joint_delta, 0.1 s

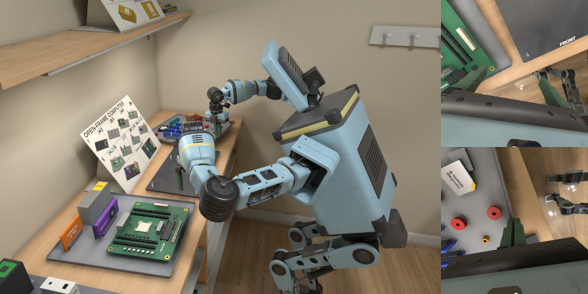R joints 135 13 -104 65 -70 88 -45, 605 -85 59, -11 1 -99, -99 -8 10, 3. L joints 138 73 -91 118 -80 99 -153, 431 363 106, -1 0 -100, -34 -94 0, 110. Torso joints 315. Base. Camera -132 1111 786, 45 -74 -50, -85 -53 2

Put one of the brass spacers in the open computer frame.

R504534501527494505473497 L500500500500500500500500 B500500500
